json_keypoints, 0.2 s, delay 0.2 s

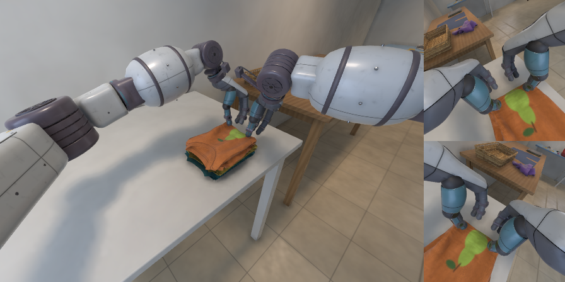R 833 -78 888, -2 29 -96, 85 -51 -17, 33, tips 21 32 153, 30 85 155, 6 85 154. L 891 -14 892, -28 -3 -96, -64 75 16, 32, tips 21 -32 153, 30 -84 155, 6 -84 155. Base. Head 6 36. Camera 266 9 1240, 80 9 -59, 11 -99 0
{"right": {"points": [835.1, -112.7, 1003.1, 810.6, -65.1, 892.5, 855.1, -91.7, 883.7], "thumb": [21.1, 31.6, 153.2], "index": [29.9, 84.5, 154.7], "middle": [5.8, 84.8, 154.5]}, "left": {"points": [925.2, -9.9, 1006.6, 874.8, 5.6, 895.7, 908.1, -33.5, 887.3], "thumb": [20.9, -32.0, 153.5], "index": [29.9, -84.4, 154.7], "middle": [5.6, -84.5, 154.6]}, "base": [0.0, 0.0, 0.000], "head": [0.106, 0.628]}

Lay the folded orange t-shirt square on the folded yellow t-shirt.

{"right": {"points": [835.8, -112.7, 1008.7, 815.3, -68.7, 895.3, 864.1, -98.0, 889.5], "thumb": [21.1, 29.7, 153.2], "index": [30.0, 86.9, 154.7], "middle": [5.8, 86.2, 154.5]}, "left": {"points": [925.0, -10.8, 1013.1, 879.5, 1.4, 899.2, 916.6, -41.5, 894.0], "thumb": [21.4, -30.1, 153.5], "index": [29.9, -86.3, 154.8], "middle": [5.6, -86.9, 154.6]}, "base": [0.1, 0.0, 0.000]}
